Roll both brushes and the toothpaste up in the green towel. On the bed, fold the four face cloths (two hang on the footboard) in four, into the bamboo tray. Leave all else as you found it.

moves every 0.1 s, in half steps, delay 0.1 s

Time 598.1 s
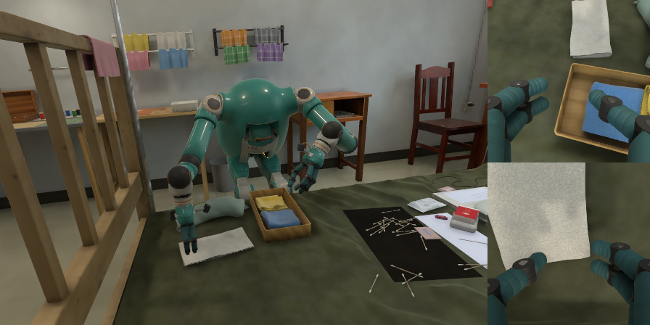C518 R447629447501600495534494406046t500468645i512531646m488531646e437587522 L543594480437572469466510594042t500530646i512471647m488471647e614582559

R499490504 L568480535497504508500
R499492504 L570482536497504508500
R501492504 L570482538499504510500
R503492504 L568486537499504510500
R501492504 L564490535499504508500
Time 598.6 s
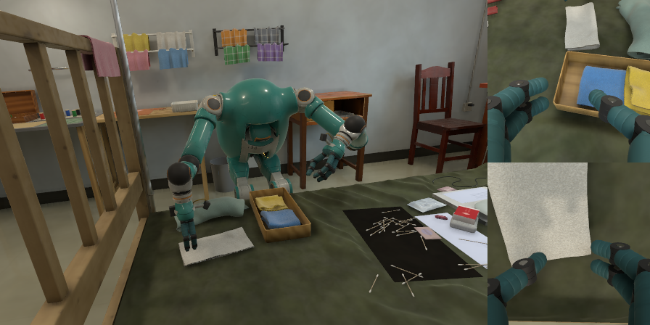C518 R447626448501600495534494406046t500468645i512531646m488531646e437587523 L559589489431566471469509595042t500530646i512471647m488471647e624582569

R501494504 L558492534499504506500
R501496504 L544496526499502506500
R500496502 L529498516
L515500508500502502500
hold
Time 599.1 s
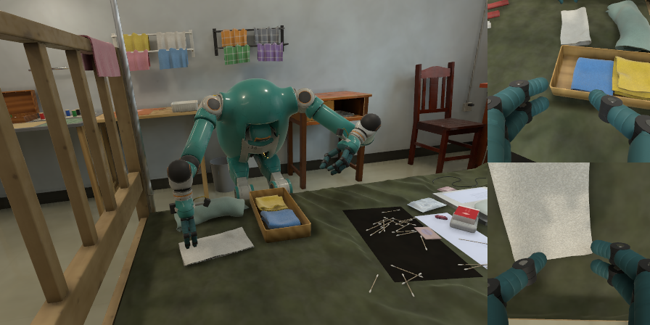C518 R447625449501600495534495406046t500468645i512531646m488531646e436587523 L573587497426561471470509595042t500530646i512471647m488471647e631583580

L500500500
hold
R502500502t500495500i500505500m500505500
R505500503502506500500t500491500i500509500m500509500
R509502507502514500500i500509500
R518502510502524500500
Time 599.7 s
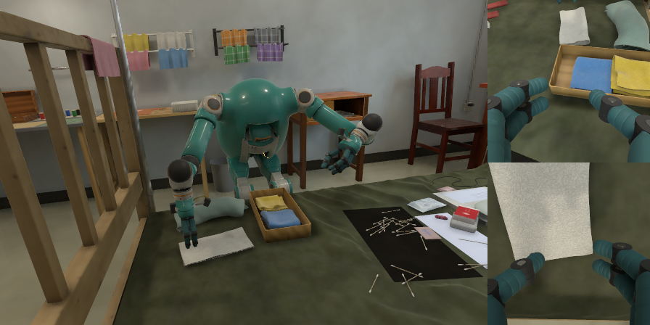C518 R448625449501600495532495405054t500464645i512535646m488535646e436587523 L573587497426561472471509595042t500530646i512471647m488471647e631583580

R522502513502532500500
R524502515502536500500
R522504515504536499500m500501500
R522504515504536499500
R522504513502534502500
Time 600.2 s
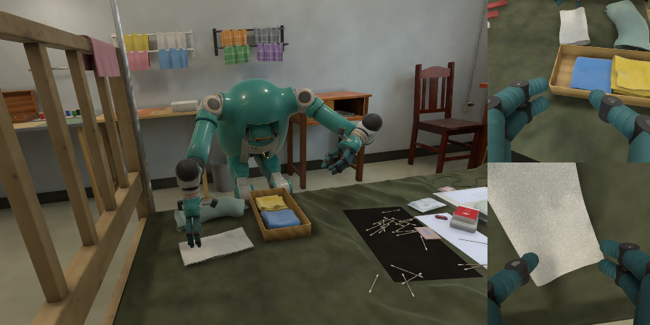C518 R454625453501600497500497400064t500459645i512540646m488540646e443591524 L573587497426561472471509595042t500530646i512471647m488471647e631583579

R524506515504534501500
R524506515504536499500
R522506513502536500500
R522506513502534500500e507510507
R522506513500534500500e495506507
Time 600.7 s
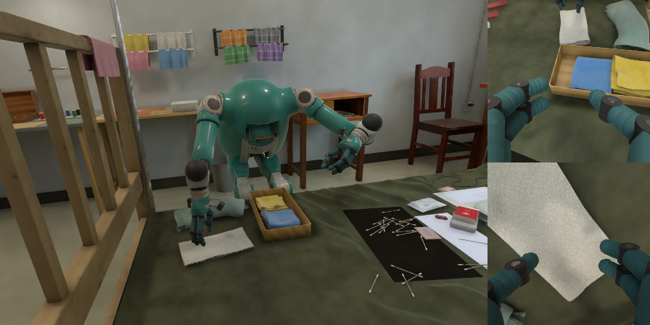C518 R460627457500600500468500405064t500459645i512540646m488540646e448594526 L573587497426561472471509595042t500530646i512471647m488471647e631583579

R522508513500536500500e497508508
R522508511500536500500e503508508
R520512511500534500500e505510509
R520512513500534500500e510510511
R522512513500536500500e512512510
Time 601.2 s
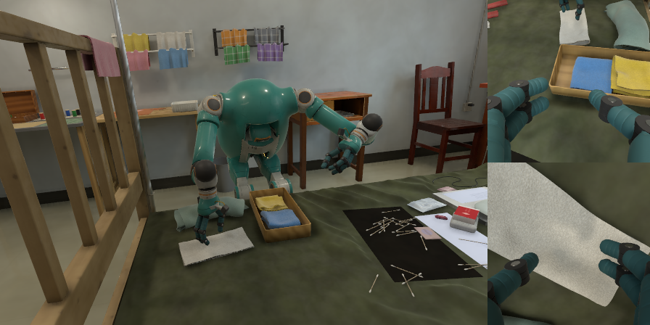C518 R466629460500600500439500421064t500459645i512540646m488540646e449596529 L573586497426561472471509595042t500530646i512471647m488471647e631583579

R522512511498536502500e516512510
R522512511500534502500e518512512
R520512511500534500500
R520514511500534500500
R518514512500532500500
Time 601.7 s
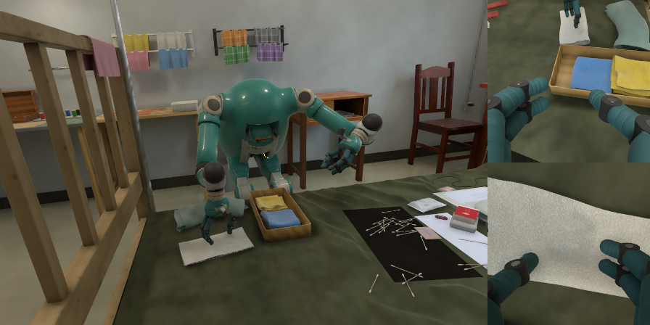C518 R472633464499600500416499445064t500459645i512540646m488540646e454600532 L573587497426561472471508595042t500530646i512471647m488471647e631583579

R518514510500530500500
R511510506498522500500
R509506505498514500500
R505504503500508500500
hold
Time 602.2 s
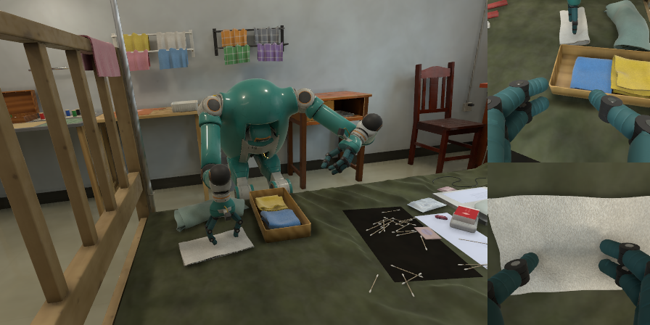C518 R475635466499600499407498464064t500459645i512540646m488540646e458602534 L573587497426561472471509595042t500530646i512471647m488471647e631583579

hold
hold
Rt500518500i500516500m500516500
Rt500517502i500512501m500512501
Rt500516502i500510501m500510501
Rt500517500i500507501m500507501
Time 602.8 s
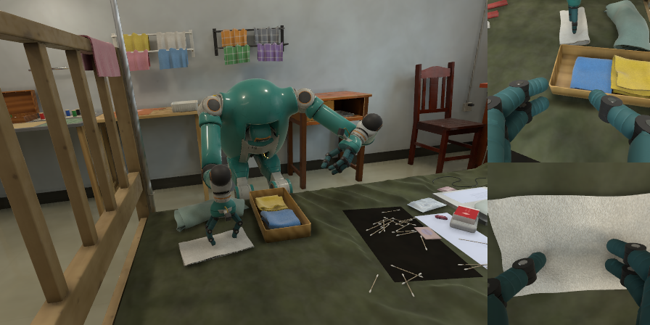C518 R475636466499600499406499465062t500471646i512551647m488550647e458602534 L573587497426561472471509595042t500530646i512471647m488471647e631583579

Rt500515499i500507501m500507501
Ri500507501m500507501
Ri500507500m500507500
Ri500507500m500507500
Ri500508499m500507499
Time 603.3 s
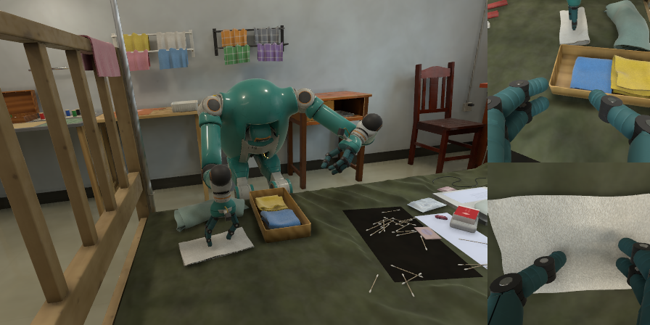C518 R475635466499600499406499465056t500489646i512562648m488562648e458602534 L573587497426561472471509595042t500530646i512471647m488471647e631583579

Ri500507499m500507499
Ri500507499m500507499
Ri500506499m500506499
Rm500504499
R500502500
